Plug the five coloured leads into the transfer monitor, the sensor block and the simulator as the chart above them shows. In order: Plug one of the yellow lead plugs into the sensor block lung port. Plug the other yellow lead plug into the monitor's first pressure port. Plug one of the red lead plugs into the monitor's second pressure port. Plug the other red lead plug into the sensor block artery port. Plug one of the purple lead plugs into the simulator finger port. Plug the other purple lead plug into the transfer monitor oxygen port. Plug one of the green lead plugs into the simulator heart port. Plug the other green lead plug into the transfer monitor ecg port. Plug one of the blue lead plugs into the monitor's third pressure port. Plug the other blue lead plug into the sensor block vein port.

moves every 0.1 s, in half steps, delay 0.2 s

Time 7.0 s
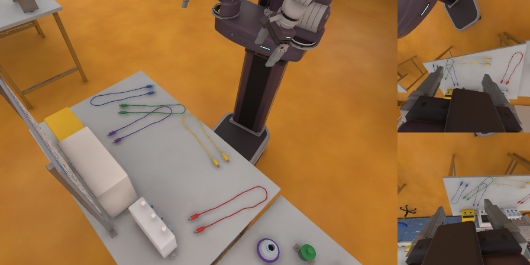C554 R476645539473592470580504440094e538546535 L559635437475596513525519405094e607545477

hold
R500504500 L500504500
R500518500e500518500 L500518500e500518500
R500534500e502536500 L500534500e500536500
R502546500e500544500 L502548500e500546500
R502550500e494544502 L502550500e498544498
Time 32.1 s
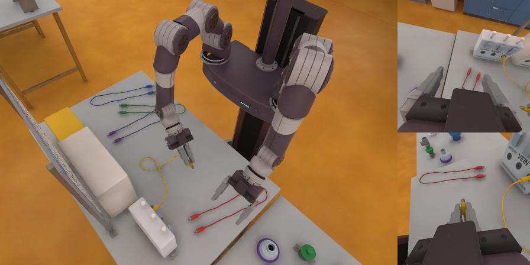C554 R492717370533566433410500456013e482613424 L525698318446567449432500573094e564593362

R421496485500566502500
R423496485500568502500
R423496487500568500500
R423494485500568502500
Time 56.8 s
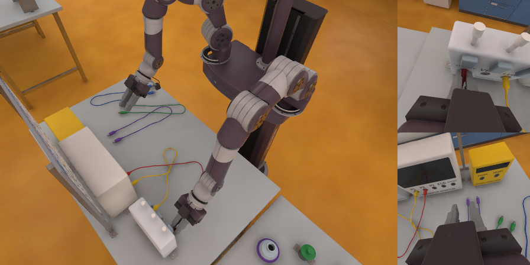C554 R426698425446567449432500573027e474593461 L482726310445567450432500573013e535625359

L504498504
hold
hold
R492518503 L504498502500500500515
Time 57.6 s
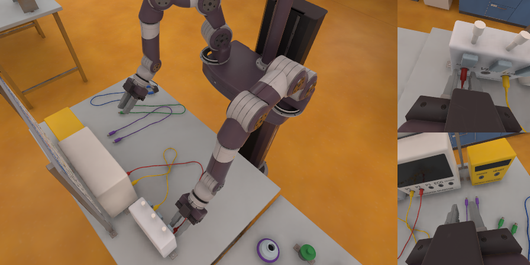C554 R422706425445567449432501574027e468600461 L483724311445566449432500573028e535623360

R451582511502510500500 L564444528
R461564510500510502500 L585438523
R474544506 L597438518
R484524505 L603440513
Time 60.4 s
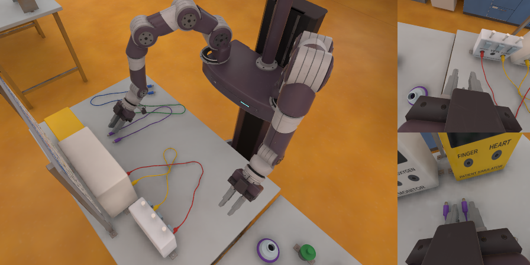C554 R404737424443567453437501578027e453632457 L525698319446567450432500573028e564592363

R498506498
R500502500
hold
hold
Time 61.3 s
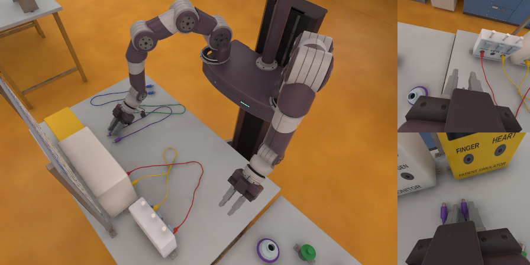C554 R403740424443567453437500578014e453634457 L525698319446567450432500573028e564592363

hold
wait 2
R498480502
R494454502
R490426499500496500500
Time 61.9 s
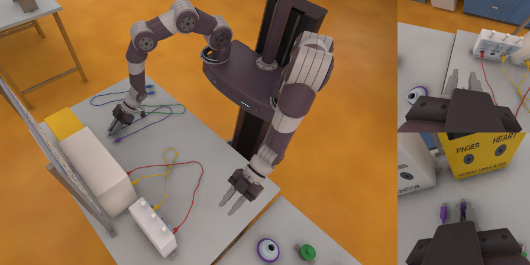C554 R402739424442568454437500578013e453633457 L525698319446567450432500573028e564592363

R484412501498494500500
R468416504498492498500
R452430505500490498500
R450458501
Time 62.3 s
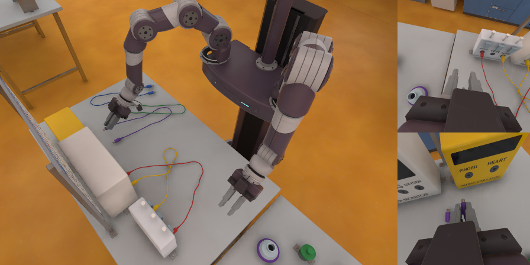C554 R400724424444567452435500576013e454619460 L525698319446567450432500573028e564592363

R458484495500496500500
R472496492
R486498493
R496498496
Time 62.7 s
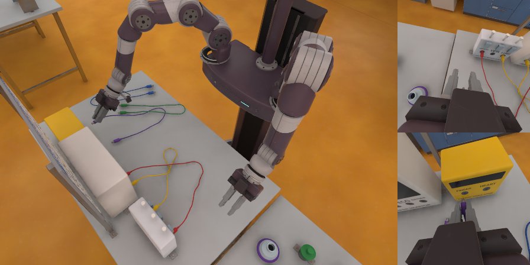C554 R389717423447568450432500573013e452617461 L525698319446567450432500573028e564592363

hold
R500498500
hold
hold
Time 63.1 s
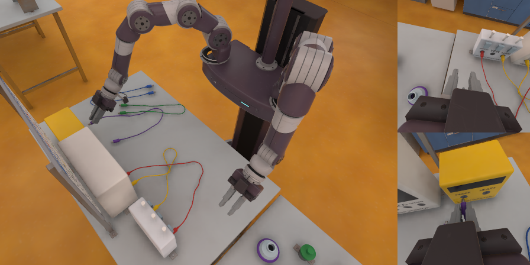C554 R388717423446568450432500573013e452618461 L525698319446567450432500573028e564592363

hold
hold
hold
hold
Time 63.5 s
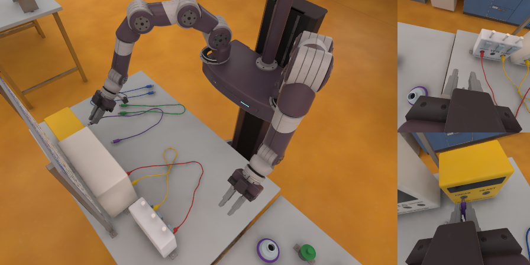C554 R388717422446568450432500573013e452618461 L525698319446567450432500573028e564592363

hold
hold
hold
hold
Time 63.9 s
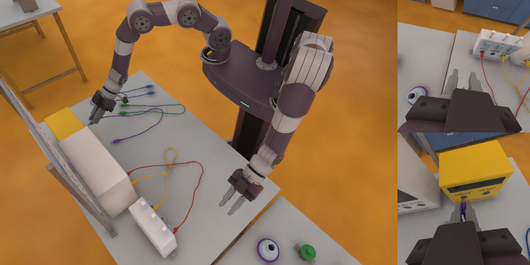C554 R388717422446568450432500573013e452618461 L525698319446567450432500573028e564592363

hold
hold
R500512500498500502500
R498526498
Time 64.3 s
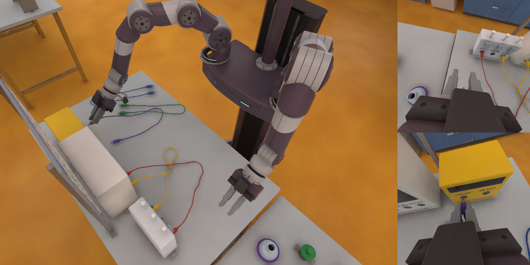C554 R388717422446568450432500573013e452618461 L525698319446567450432500573028e564592363

R496536498496500504500
R494536496
R493526492498500504500
R491512489
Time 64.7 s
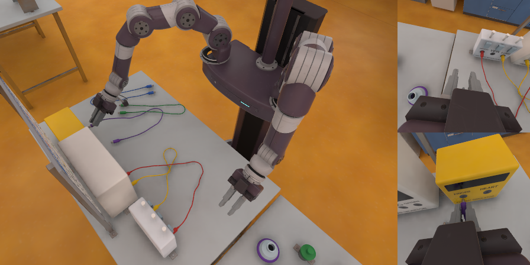C554 R387725422446566448432501573013e450626461 L525698319446567450432500573028e564592363

R493502492
R494498494
R493498492
R493498492
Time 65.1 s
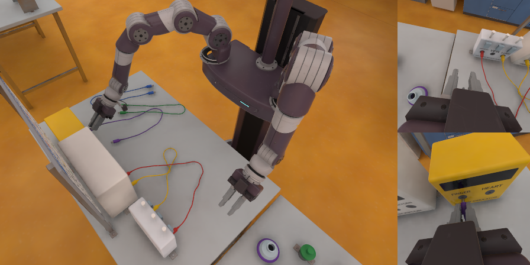C554 R385726420445565448432500573013e449629459 L525698319446567450432500573028e564592363

R493498492
R491496491
R489496489
R489496489
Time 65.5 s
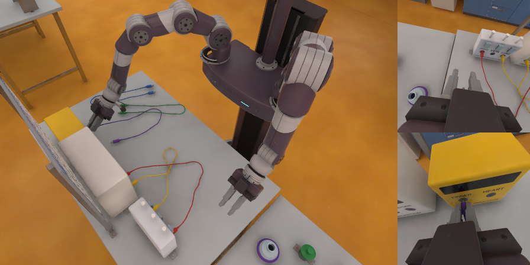C554 R383727418445566448432500573013e449630458 L525698319446567450432500573028e564592363

R489496489
R487498487
hold
hold
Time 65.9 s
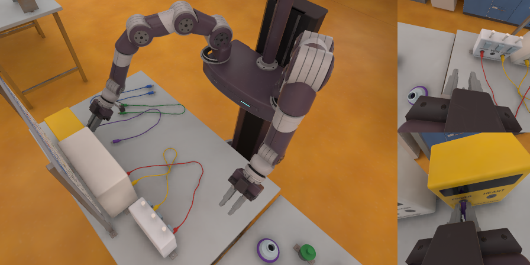C554 R383727418445566449432500573013e449630458 L525697320446567450432500573028e564592363

hold
hold
R498496498
R504496502
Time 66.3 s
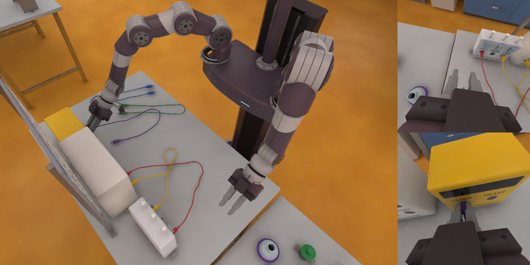C554 R382727417445566449432500573013e449630458 L525697319446567450432500573028e564592363

R506496504
hold
hold
hold
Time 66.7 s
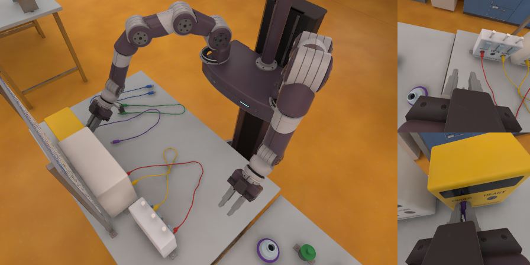C554 R382727417445565448432500573013e449630458 L525698319446567450432500573028e564592363

hold
hold
hold
R502496502
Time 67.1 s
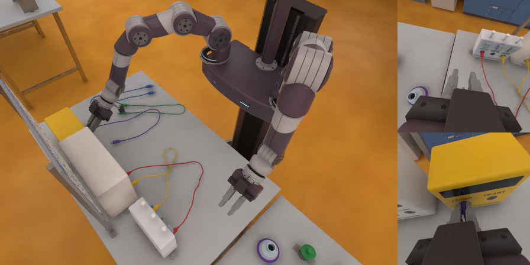C554 R382727417445565448432500573013e449630458 L525698319446567450432500573028e564592363

hold
hold
hold
R502498500
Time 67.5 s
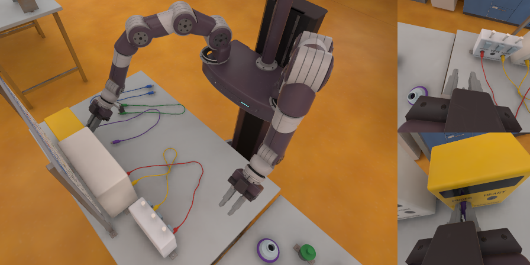C554 R382727417445565448432500573013e449630458 L525698319446567450432500573028e564592363

hold
hold
hold
R502498502500500500515
hold
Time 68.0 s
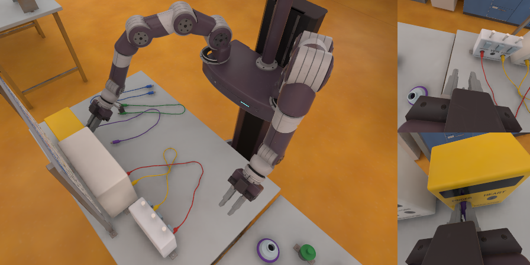C554 R382727417445565448432500573013e449630458 L525698319446567450432500573028e564592363

hold
hold
R502496500
R511484509
R525468520
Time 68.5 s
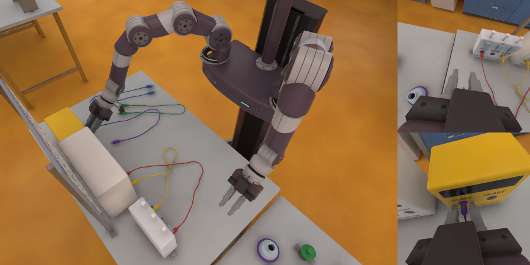C554 R382727417445565448432500573028e449630458 L525698319446567450432500573028e564592363

R547456523500508500500
R567454520500518498500
R584468499502532498500
R596492478502544498500
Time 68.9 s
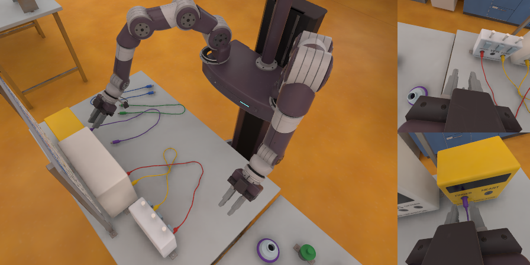C554 R391719422442565452436501577028e454619459 L525698319446567450432500573028e564592363

R592520472502546496500
R582538475504544496500
R561540482504534498500
R543532489502520500500
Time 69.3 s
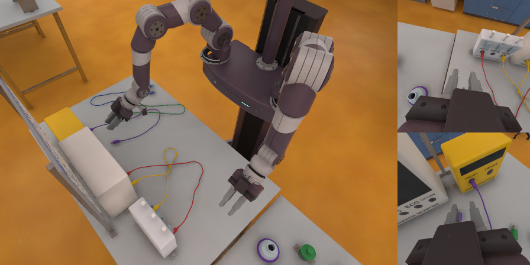C554 R410721416431567473464501593028e466616443 L525698319446567450432500573028e564592363

R526520494500510500500
R514510497
R508506499
hold
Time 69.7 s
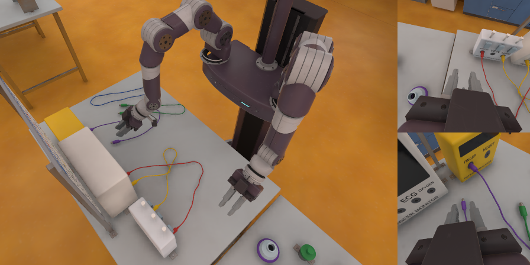C554 R416726414429567480473500596028e470620436 L525698319446567450432500573028e564592363

R502500500
hold
hold
R494514498
R484530495
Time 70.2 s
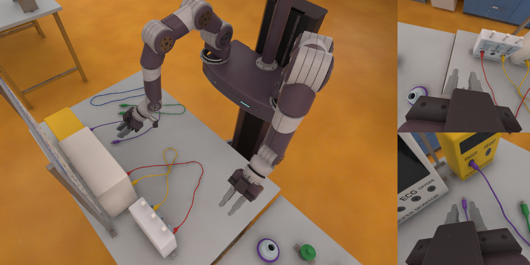C554 R416727414429568480473500596028e470621436 L525698319446567450432500573028e564592363

R478542493500498500500
R476546493
R482538495
R490524497
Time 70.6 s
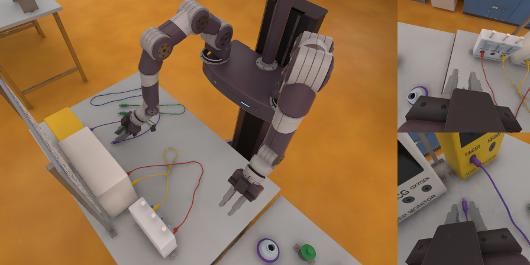C554 R412736412429568480473500596028e467630435 L525698319446567450432500573028e564592363

R496512500
R498506500
R500504502
R500502502
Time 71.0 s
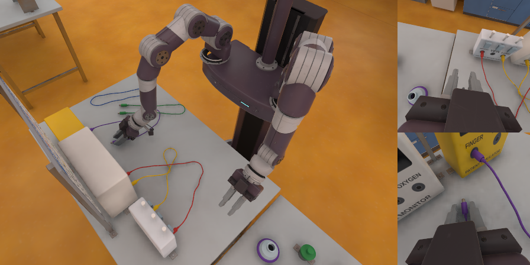C554 R410740411429568480472500596028e465634435 L525698319446567450432500573028e564592363

hold
hold
R498498500500498500471
R498500502
hold
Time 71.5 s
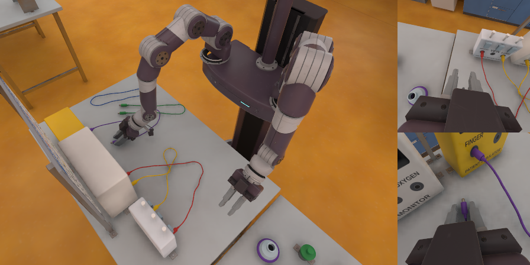C554 R410740411429568480472500596029e465634435 L525698319446567450432500573028e564592363

hold
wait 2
R502476500
R502452496500498500500
R503426488500482500500
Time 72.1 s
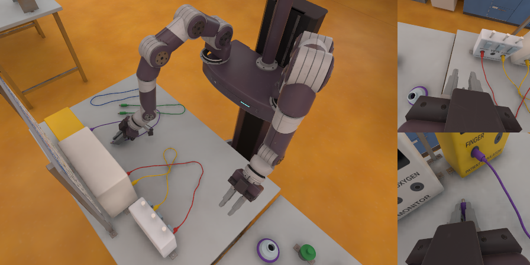C554 R410740411429568479471500596013e465633435 L525698319446567450432500573028e564592363

R507414478500462500500
R516418463498450500500
R523430451498448500500
R519456451500458500500
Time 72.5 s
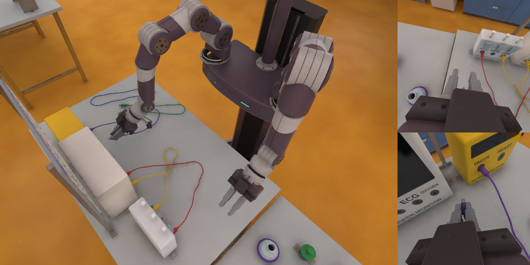C554 R411724408434567467455500589013e467618441 L525698319446567450432500573028e564592363

R507482456500472500500
R498494468498484500500
R493498484
R496500494
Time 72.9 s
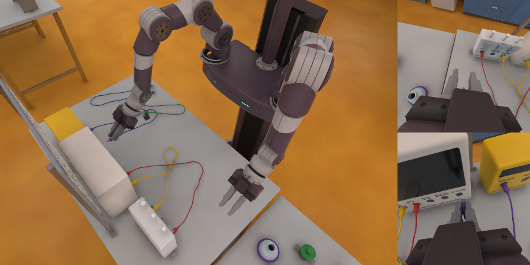C554 R414717398445568451433499574013e467614442 L525698319446567450432500573028e564592363

R498498498
hold
hold
hold
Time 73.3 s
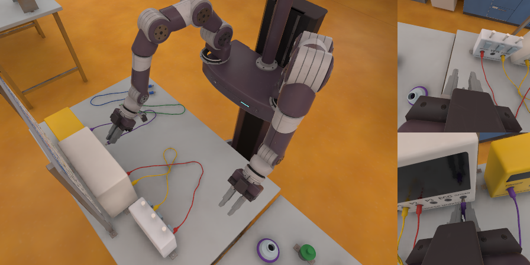C554 R413717396446567450432500573013e466615441 L525698319446567450432500573028e564592363

R498514500
R496530498500500502500
R494540494498500502500
R493538490498500502500
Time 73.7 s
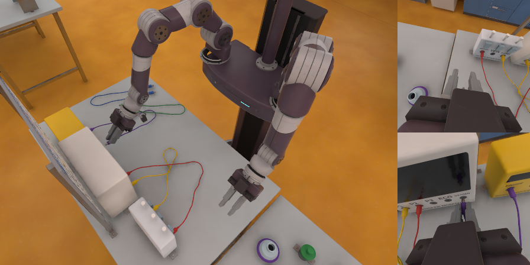C554 R412719396446567450432500573013e465618441 L525698319446567450432500573028e564592363

R491526489
R491512491
R493502492
R493498492
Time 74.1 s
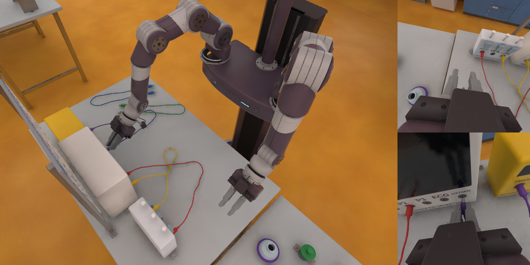C554 R410727393445566449432500573013e464625439 L525698319446567450432500573028e564592363

R492498494
R490498493
R489498491
R487498489
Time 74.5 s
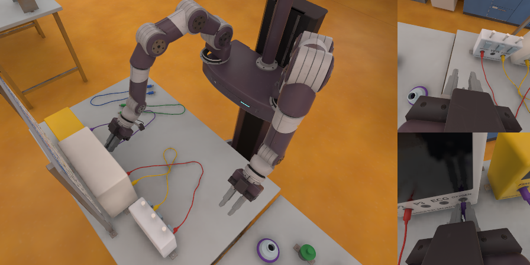C554 R409727392445566449432500573013e463626438 L525698319446567450432500573028e564592363

R487498489
R485498489
R485498487
R485498487
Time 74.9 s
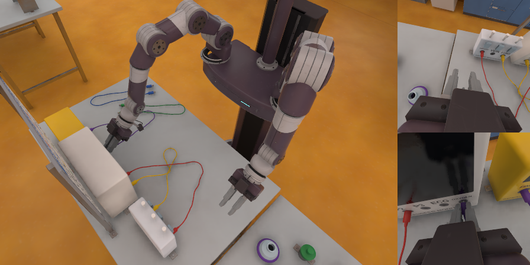C554 R408727391446567450432500573013e463626438 L525697319446567450432500573028e564592363

R489498491
hold
hold
R496498498
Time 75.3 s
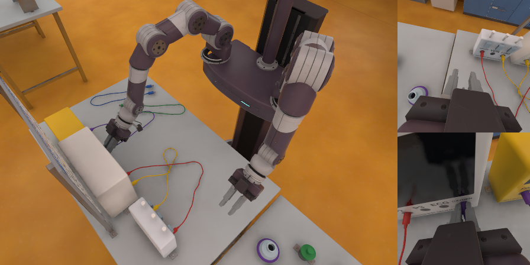C554 R407727391446567450432500573013e463627438 L525697320446567450432500573028e564592363

R502498504
R504498504
hold
hold
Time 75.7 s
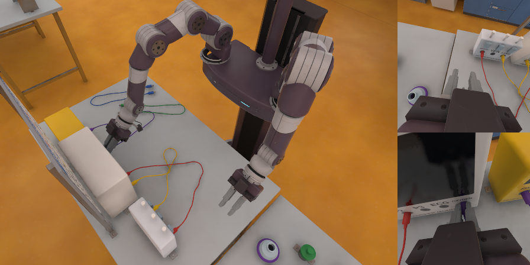C554 R407727391445566449432500573013e463626438 L525698319446567450432500573028e564592363

R502498504500500500515
hold
hold
hold
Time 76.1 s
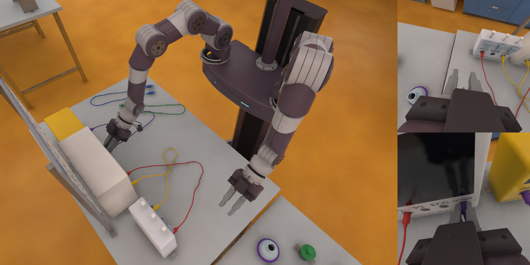C554 R407727391445566449432500573028e463626438 L525698319446567450432500573028e564592363

R508490506
R517476517
R526464536500504502500
R530458560500512500500
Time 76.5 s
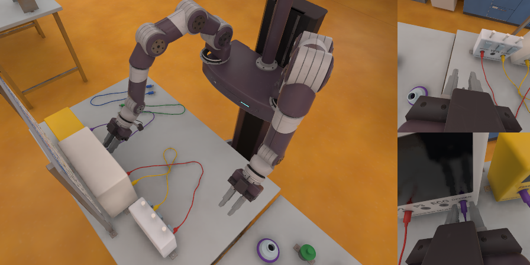C554 R409725393445566449432500573028e464623439 L525698319446567450432500573028e564592363

R527462586500522500500
R519474607500532498500
R512488621500540498500
R506498627502542498500
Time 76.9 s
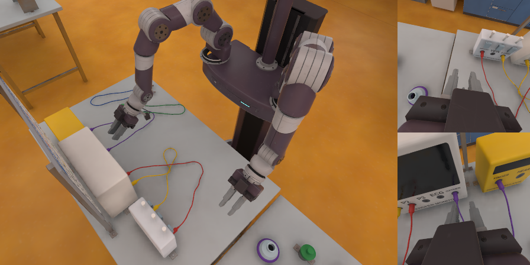C554 R414717409438567458444500583028e467613445 L525698319446567450432500573028e564592363

R504506629502542498500
R504512627502542498500
R505522619502540500500
R505532607502536500500
